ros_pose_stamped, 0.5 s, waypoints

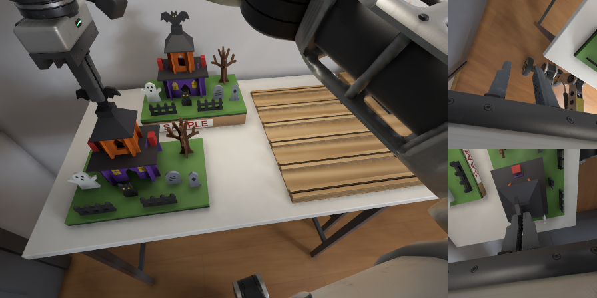R 465 98 230, 0 1 -100, -99 15 0, 5. L 329 402 167, 0 -1 -100, 17 -98 1, 34. Base. Head -17 50. Camera 114 -22 438, 61 -19 -77, -29 -96 0
right_pose: {position: {x: 0.4653, y: 0.0984, z: 0.2302}, orientation: {x: -0.652, y: 0.759, z: 0.002, w: 0.002}}
right_gripper: {position: 0.0048}
left_pose: {position: {x: 0.3293, y: 0.4017, z: 0.1671}, orientation: {x: 0.996, y: 0.087, z: -0.001, w: 0.003}}
left_gripper: {position: 0.0342}
base: {forward: 0.0000, left: 0.0000, turn_left: 0.000}
head: {pan: -0.296, tilt: 0.874}

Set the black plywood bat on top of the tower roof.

right_pose: {position: {x: 0.4656, y: 0.0993, z: 0.2223}, orientation: {x: -0.652, y: 0.759, z: 0.002, w: 0.003}}
right_gripper: {position: 0.0000}
